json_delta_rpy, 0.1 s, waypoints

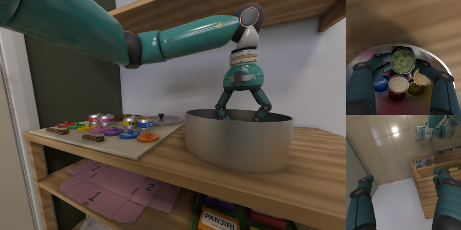R 247 -363 221, 0 1 -100, 0 100 1, 126, tips 0 -75 146, 12 74 147, -12 74 147. L 536 77 55, 14 -2 -99, -13 -99 0, 46, tips 0 32 145, 12 -31 146, -12 -31 146. Base. Head 34 9. Camera 169 52 121, 82 56 -15, 57 -83 0

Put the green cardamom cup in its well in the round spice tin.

{"right": {"position": {"x": 0.3, "y": 0.2, "z": -0.1}, "rotation": {"roll": -0.3, "pitch": 0.1, "yaw": 0.0}}, "left": {"position": {"x": 0.2, "y": -0.2, "z": -9.6}, "rotation": {"roll": 0.0, "pitch": -0.1, "yaw": 0.2}, "grip": 0.26, "thumb": {"thumb_x": 0.0, "thumb_y": -15.2, "thumb_z": -3.3}, "index": {"index_x": 0.0, "index_y": 13.0, "index_z": -2.7}, "middle": {"middle_x": 0.0, "middle_y": 13.0, "middle_z": -2.7}}, "base": {"forward": -0.3, "left": 0.1, "turn_left": 0.0}, "head": {"pan": -0.3, "tilt": 0.6}}
